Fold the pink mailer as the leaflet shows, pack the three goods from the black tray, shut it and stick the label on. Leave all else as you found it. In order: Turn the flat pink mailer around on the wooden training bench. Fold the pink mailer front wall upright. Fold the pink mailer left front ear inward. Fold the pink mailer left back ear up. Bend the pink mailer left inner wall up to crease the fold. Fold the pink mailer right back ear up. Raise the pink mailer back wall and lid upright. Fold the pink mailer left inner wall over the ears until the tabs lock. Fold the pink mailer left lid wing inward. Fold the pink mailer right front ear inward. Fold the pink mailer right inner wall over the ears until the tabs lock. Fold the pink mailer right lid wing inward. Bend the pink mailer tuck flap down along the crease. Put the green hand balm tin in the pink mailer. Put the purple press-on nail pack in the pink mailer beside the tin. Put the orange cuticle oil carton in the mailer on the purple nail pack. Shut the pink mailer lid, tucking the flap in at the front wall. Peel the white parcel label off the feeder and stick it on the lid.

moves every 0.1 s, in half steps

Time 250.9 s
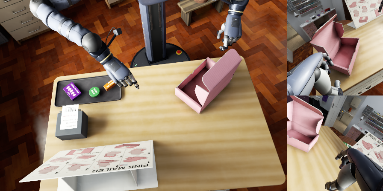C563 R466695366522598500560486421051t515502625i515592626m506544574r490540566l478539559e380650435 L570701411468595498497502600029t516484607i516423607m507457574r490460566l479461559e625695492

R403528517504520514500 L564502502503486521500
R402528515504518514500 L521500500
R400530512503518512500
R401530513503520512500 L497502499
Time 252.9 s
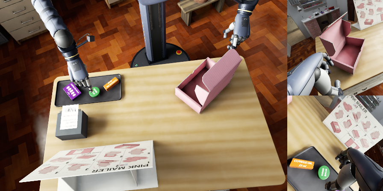C563 R417708375500600500532500405051t515502625i515592626m506544574r490540566l478539559e368647466 L575701412462593497493500600029t516484607i516423607m507457574r490460566l479461559e627693500

hold
hold
Rt500499500i500501500m500500502
Rt500496500i502505500m500501515r500499506l501499503
Rt500491500i504510500m498519539r499505532l502496517
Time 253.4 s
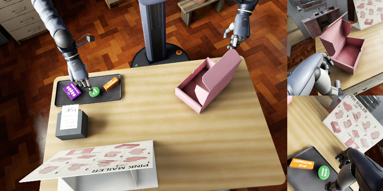C563 R417708375500600500532500405054t515500625i516595626m506543583r490539569l479539561e368647466 L575701412462593497493500600029t516484607i516423607m507457574r490460566l479461559e627693500

Rt500488499i506512499m498549547r496535553l498514542
Rt500490498m498559534r496557548l493548545
Ri502504499m500546513r496558525l490564526
Rm501520500r501537504l494552503
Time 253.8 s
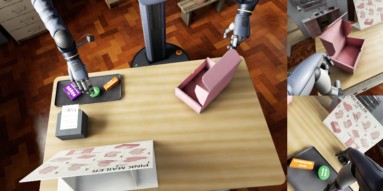C563 R417708375500600500532501405096t515488623i521605624m504602626r486595623l472589608e368647466 L575701412462593497493500600029t516484607i516423607m507457574r490460566l479461559e627693500

Rm500507500r502517498l500523495
Rm500503500r502508499l501507497
Rr501504499l501504498
Lt501501503i500497505
Lt502508511i498489513
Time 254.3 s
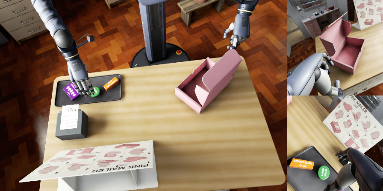C563 R417708375500600500532500405096t515488623i521606624m504606625r488607622l472604603e368647466 L575701412462593497493500600029t516484607i516422608m507457574r490460566l479461559e627693500

Lt501517516i498479516
Lt498525513i499477511
Lt498521506i501487505
Lt499511501i501493500
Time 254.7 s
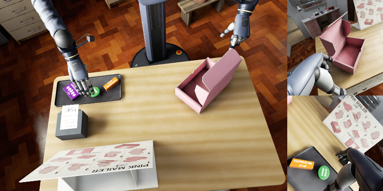C563 R417708375500600500532500405096t515488623i521606624m504606625r488607621l472604603e368647466 L575701412462593497493500600066t516508624i514397624m507457574r490460566l479461559e627693500

Lt500504499
hold
R500502500500502500500t500508502i500497501m500497500r500496500l500497502 Lt499494501i500503501
R500510500500520500500t500517502i500489501m500488500r500488500l500491505e500508496 Lt499485501i500511501
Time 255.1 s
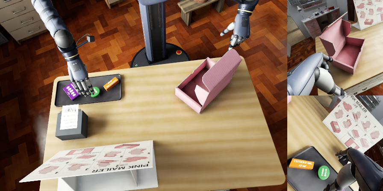C563 R417708375500600500530501404096t515491624i521604625m504605625r488605621l472602604e368647466 L575701412462593497493500600066t515508624i515398625m507457574r490460566l479461559e627693500

R502520499500542500500i500489501r500487500l500490505 Lt499485501i500512501
R501522497500552500500t500510500i500488500m500488500r500488500l500491504 Lt500488500i500511500
R499522498500554500500t500502500i500496500m500495500r500495500l500497501 Lt500489500i500510500
R499524498498554501500t500501500i500495500m500495500r500496500l500497501 Lt500487500i500511500
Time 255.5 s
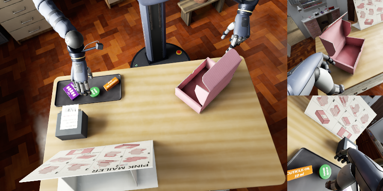C563 R417713375500600501491501400072t515504625i521591625m504592625r488592621l472592608e369649462 L575701412462593497493500600041t515492625i515413626m507457574r490460566l479461559e628694500

R500524496498554501500t500503500i500499500m500499500 Lt500487500i500511500
R500522496500554500500t501510500i500495500m500498500 Lt500489500i500511500
R499526498500552500500t501500500i500499500 Lt500491500i500512500
R500544500500540500500t500507500i500494500m500496500 Lt500492500i500512500
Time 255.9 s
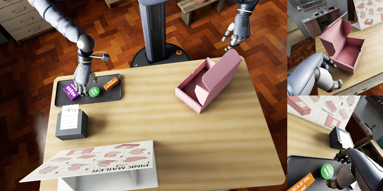C563 R417719374500600500454500411065t516509625i521588625m504590625r488590621l472591609e371650453 L575701412462593497493500600021t515478625i515427626m507457574r490460566l479461559e627694500

R500560500500524500500t500495500i500501500m500499500e514508460 Lt500500499i500504499
R498552501500512500500e509504472 Lt501492498i501510498m500500499r500500498l500500499
R498536501t500500499i500497500m500497500r500496500l500496501e507504484 Lt500499500i500501500m500500501r500499500l500500501
R500518500t500509500i500490500m500489500r500488500l500493501e502504492 Lt501492499i501508499m500500499r500500499l500500499
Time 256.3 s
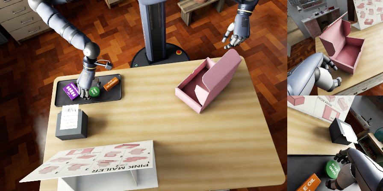C563 R416729374500600500447500415063t515508625i521586626m504587626r488588621l472589609e374652447 L575701412462593497493500600012t515473624i515435625m507457574r490460566l479461559e627693500

Rt500503500i500498500m500499500r500494500l500495500 Lt501488497i502513496m500500497r500500497l500500498
Rt500501500i500499500m500498500r500498500 Lt500500501i500501500m500500501r500500501l500500501
Rt500499500i500499500m500499500r500495500l500495500 Li499494501r500500501l500500501
Rt500509499i500493499m500494499r500496500 Lt499507502i498490503m499500502
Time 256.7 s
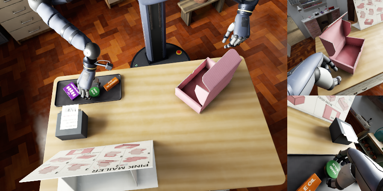C563 R416729374500600500447500415055t515511625i521581626m504582626r488580621l472582609e374652447 L575701412462593497493500600009t515471624i516436625m507457574r490460566l479461559e627693500

Rt500501500i500498500m500498500r500498500l500497500
Rm500496500r500499500l500499500
Rt500506499i500495500m500499500r500497500l500497500
Rt501516498i500491499m500496499r500496500
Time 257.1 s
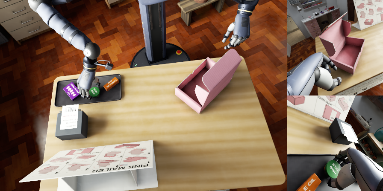C563 R416729374500600500447500415050t515514624i521580626m504579625r488577621l472579609e374652447 L575701412462593497493500600012t515472624i515434626m506457574r490460566l479461559e627693500

Rt501522496i500488498m500495498
Rm500495499
Ri500487498m500493499r500497500l500497500
Rt502517497
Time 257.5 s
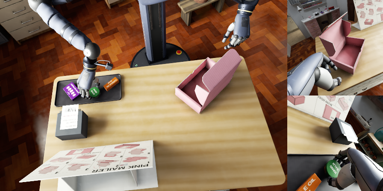C563 R416729374500600500447500415048t515516624i521580625m504578625r488574621l472576609e374652447 L575701412462593497493500600012t515473624i515434626m506457574r490460566l479461559e627693500

Rt502515498i499488499m500494499
Rt501514498i499490499
Rt501512498m501496499
Rt500511498i500491499
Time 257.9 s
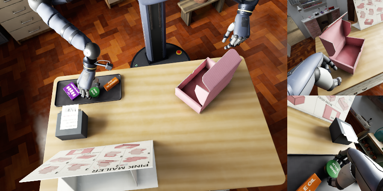C563 R416729374500600500447500415048t515516624i521580625m504578625r488572621l472574609e374652447 L575701412462593497493500600012t515473624i515434626m506457574r490460566l479461559e627693500

Rt500509499i500492499m501497499
hold
hold
Rt501511499m500497500
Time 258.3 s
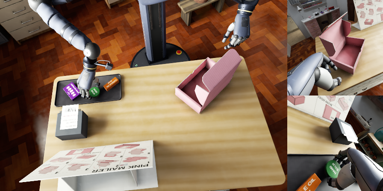C563 R416729374500600500447500415049t515515624i521579625m504578625r488572621l472574609e374652447 L575701412462593497493500600012t515473624i515434626m506457574r490460566l479461559e627693500

hold
hold
R500484500
R503466501
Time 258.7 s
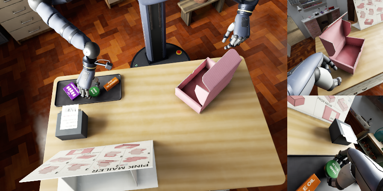C563 R416727374500600500447500415049t515515624i521579625m504578625r488572621l472574609e374652447 L575701412462593497493500600012t515473624i515434626m506457574r490460566l479461559e627693500

R508440502500498500500
R520418502500492500500t501510499
R545418506500480500500t501509499i499493499
R569430511501470502500
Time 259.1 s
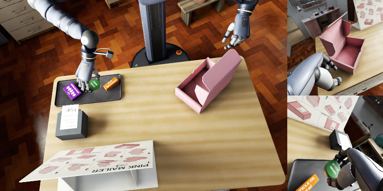C563 R424711375500600500456500410049t515515624i521579625m504578625r488572621l472574609e373650450 L575701412462593497493500600012t515473624i515434626m506457574r490460566l479461559e627693500

R587452514501468502500 L502500499
R594472515500466500500
R599488514502466499500
R601496515502466499500e527498443
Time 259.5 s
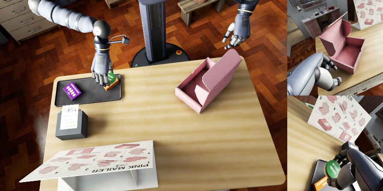C563 R445705378499600500480500402049t515515624i521579625m504578625r488572621l472574609e376650441 L575701412462593497493500600012t515473624i515434626m506457574r490460566l479461559e627693500

R602498517500466500500e534496439
R602498517499468498500e537496437
R602500517499468498500
R602498517500466500500
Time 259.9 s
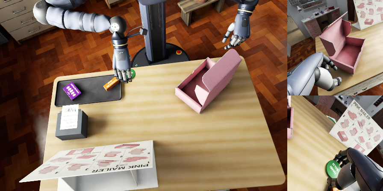C563 R467705382499600500506500400049t515515624i521579625m504578625r488572621l472574609e385650427 L575701412462593497493500600012t515473624i515434626m506457574r490460566l479461559e627693500

R602498517502466499500
R602498517502466499500
R602498517499466498500
R602498517499468498500e570498445
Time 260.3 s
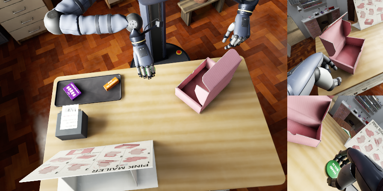C563 R490705386500600500531500405049t515515624i521579625m504578625r488572621l472574609e399651414 L575701412462593497493500600012t515473624i515434626m506457574r490460566l479461559e627693500

R602498517500468500500e574494448
R602496517500466500500e575500454
R602498517500466500500e578502459
R602498517501466497500e579498465
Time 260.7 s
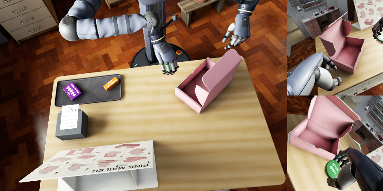C563 R513704390499600500554501416049t515515624i521579625m504578625r488572621l472574609e416651403 L575701412462593497493500600012t515473624i515434626m506457574r490460566l479461559e627693500

R601498515501466497500e578498471
R594496515499470498500
R559496510499482498500
hold
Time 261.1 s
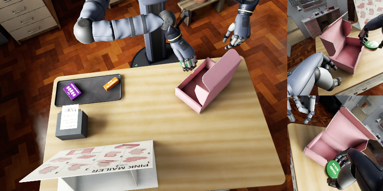C563 R529704392499600500569500427049t515515624i521579625m504578625r488572621l472574609e431650398 L576701411462593497493500600012t515473624i515434626m506457574r490460566l479461559e627693500

hold
R496500500
hold
hold
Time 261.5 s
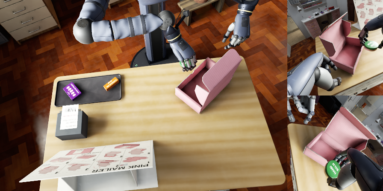C563 R529704392500600500568500427049t515515624i521579625m504578625r488572621l472574609e431651398 L575701411462593497493500600012t515473624i515434626m506457574r490460566l479461559e627693500

R538504501
R573510502
R588512500e593506490
R587512494498500501500e585506495
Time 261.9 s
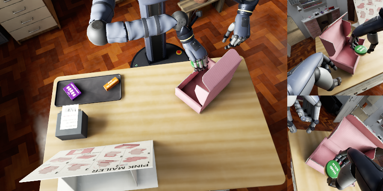C563 R544706392500600500568501427049t515515624i521579625m504578625r488572621l472574609e444652396 L575701411462593497493500600012t515473624i515434626m506457574r490460566l479461559e627693500

R578516475e573508499
R565524460e559512503
R548540458
R530560469
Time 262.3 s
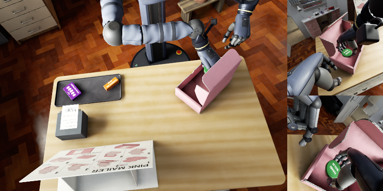C563 R557714384499600500568501427049t515515624i521579625m504578625r488572621l472574609e459655396 L575701411462593497493500600012t515473624i515434626m506457574r490460566l479461559e627693500

R514578485
R504582495
R497562499
R497536499e504516502
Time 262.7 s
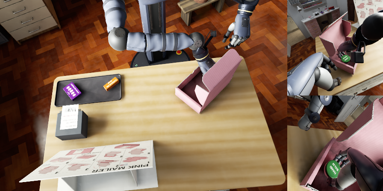C563 R558728383500600500568500427049t515515624i521579625m504578625r488572621l472574609e461665398 L575701411462593497493500600012t515473624i515434626m506457574r490460566l479461559e627693500

R497516499
R500504500t500507500i500495500m500498500
Rt500502500i500498500m500499500
Rt500499500i500501500m500501500r500501500l500501500
Rt500498500i500502500m500502500r500503500l500503500
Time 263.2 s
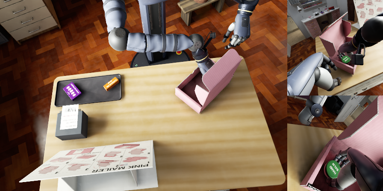C563 R558730383500600500568500427051t515513624i521580625m504578625r488573621l472575609e461665398 L575701412462593497493500600012t515473624i515434626m506457574r490460566l479461559e627693500

Rt500497500i500503500m500504500r500504500l500504500
Rt500496500i500504500m500505500r500505500l500505500
Rt500495500i500505500m500506500r500511500l500511500
Rt500497500i500503500m500504500
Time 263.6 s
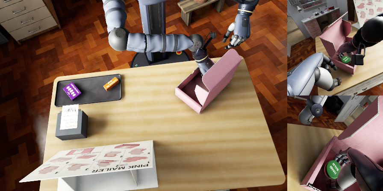C563 R558730383500600500568500427061t515509624i521585625m504584625r488582622l472585610e461665398 L575701412462593497493500600012t515473624i515434626m506457574r490460566l479461559e627693500

Ri500501500
hold
hold
hold
R498468501
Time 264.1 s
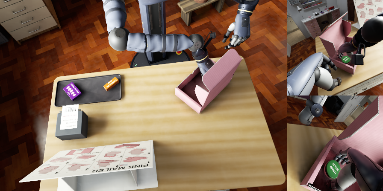C563 R558729383500600500568500427062t515508624i521585625m504585625r488586621l472588609e461665398 L575701412462593497493500600012t515473624i515434626m506457574r490460566l479461559e627693500

R498436501
R498424501
R494428506t500496500i500504500m500504500r500504500l501502499e492456493
R470432524t500492500i500508500m500508500r500508500l501506498e473456493
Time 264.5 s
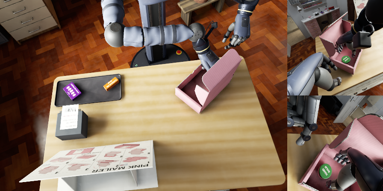C563 R557713384500600499568500427066t515506625i521587625m504587625r488588622l472589609e460657397 L575701412462593497493500600012t515473624i515434626m506457574r490460566l479461559e627693500

R442440543e448464493
R420456549l500503499e424474496
R410472543l500502499e415482501
R402484515e406488509 Le500500500
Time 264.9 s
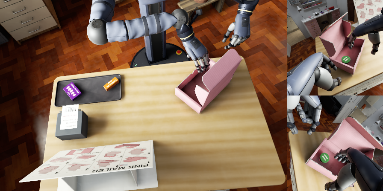C563 R539704393500600499568499427078t515500624i521593625m504593625r488593621l473594607e445651396 L575701412462592497493500600012t515473624i515434626m506457574r490460566l479461559e627693500

R397494486e393494516
R395498475503508501500l500500501e397494523
R395498478503520501500
R393502488501528502500l499500500
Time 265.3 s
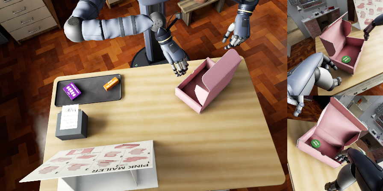C563 R516704389500600500561500421078t515500624i521593625m504593625r488594621l473594608e422650401 L575701411462593498493500600012t515473624i515434626m506457574r490460566l479461559e627694500

R393502491501534502500
R394504490501536502500l500502499
R394504490500536500500l500502499e423494547
R393504491498536501500
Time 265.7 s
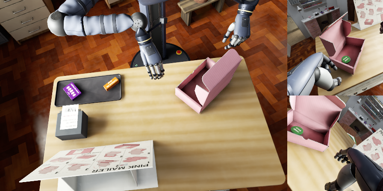C563 R492704387501600500537500407078t515500624i521593625m504593625r488594621l473592608e404650410 L575701411462592497493500600012t515473624i515434626m506457574r490460566l479461559e627693500

R393504491501536502500
R393504491501536502500
R394504490501536502500
R394504490501536502500
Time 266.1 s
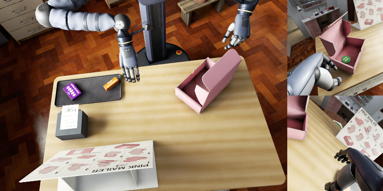C563 R469705385500600500510500401078t515500624i521593625m504593625r488594621l473592608e388651424 L575701412462592497493500600012t515473624i515434626m506457574r490460566l479461559e627693500

R393504491500536500500
R393504491498536501500
R393504491499536503500
R394502490501536502500
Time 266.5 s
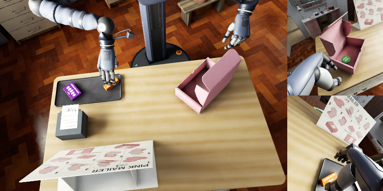C563 R445706383500600500483500402078t515500624i521593625m504593625r488594621l473592608e377651440 L575701412462593497493500600012t515473624i515434626m506457574r490460566l479461559e627693500

R394502490500536500500
R394504490500536500500
R393504491500536500500
R393502491500536500500
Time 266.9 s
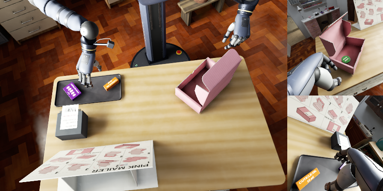C563 R421707380501600500456500410078t515500624i521593625m504593625r488594621l473592608e371649454 L575701412462593497493500600012t515473624i515434626m506457574r490460566l479461559e627693500

R394502490499536503500
R394504490499536503500e492502537 Le500498500
R394504490500536500500
R394504490500536500500
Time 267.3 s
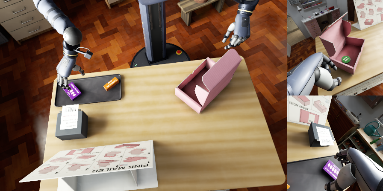C563 R398707378500600500433500425078t515500624i521593625m504593625r488594621l473592608e369649463 L575701412462593497493500600012t515473624i515434626m506457574r490460566l479461559e627693500

R401504493501532502500
R440500496499520503500
R480500498
hold
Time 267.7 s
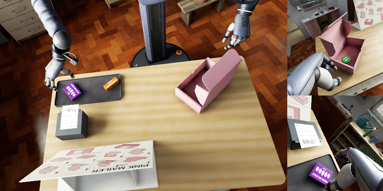C563 R387708377500600500425500434078t515500624i521593625m504593625r488594621l473592608e369649465 L575701412462593497493500600012t515473624i515434626m506457574r490460566l479461559e627693500

R503500501500500500500
hold
R500506500t500501500i500499500r500499500
R503536501500502500500t500505501i500497501m500499500
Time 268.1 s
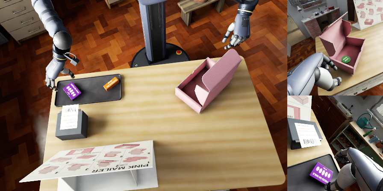C563 R387709377500600500424500435078t515500624i521593625m504593625r488593621l473592608e369649465 L575701412462593497493500600012t515473624i515434626m506457574r490460566l479461559e627693500

R505570504500504500500t500501500i500499500m501500500
R503586505500504500500m500499500
R501584502
R501562502
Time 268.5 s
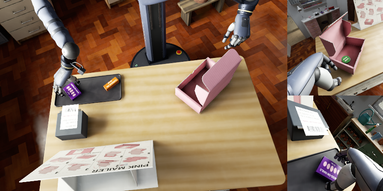C563 R387727378500600500423500436076t515501625i521592625m504592625r488593621l473592608e370649460 L575701411462593497493500600012t515473624i515434626m506457574r490460566l479461559e627693500

R501536502
R500514500
hold
R501500502
Rt500504500i500496500m500496500r500496500l499495501
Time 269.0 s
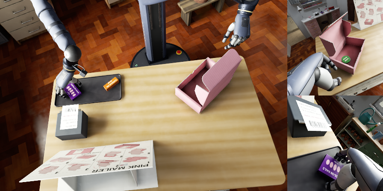C563 R388730378500600500423500436076t515501624i521592625m504592625r488593621l473592608e370649459 L575701412462593497493500600012t515473624i515434626m506457574r490460566l479461559e627693500

Rt500512500i500488500m500488500r500488500l499494501
Ri500488500m500488500r500488500l499496500
Rt500502500i500499500m500498500r500494500l499499499
Rt500506500i500497500m500499500r500496500l499498498
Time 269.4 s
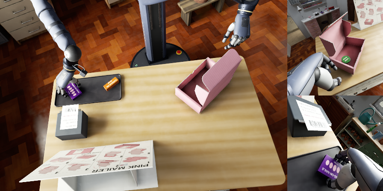C563 R388730378500600500423500436057t515510625i521582625m504582626r488582622l473582611e370649459 L575701412462593497493500600012t515473624i515434626m506457574r490460566l479461559e627693500

Rt501514499i500493500m500497500r500496500l499497498
Rt501523497i500487499m500493499r500498500l500499498
Rr500497500l500500499
Rt501522496i499487498m500493498r500496500l500497500
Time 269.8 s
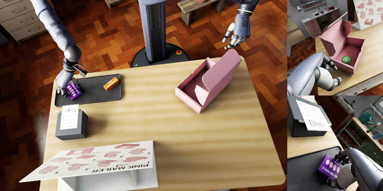C563 R388730378500600500423500436053t516514624i521581626m504581625r487581622l473580609e370649459 L575701412462593497493500600012t515473624i515434626m506457574r490460566l479461559e627693500

Ri499486498
Rt500520497i500487499
Rt500519497i500488499m501494499
Ri500489499
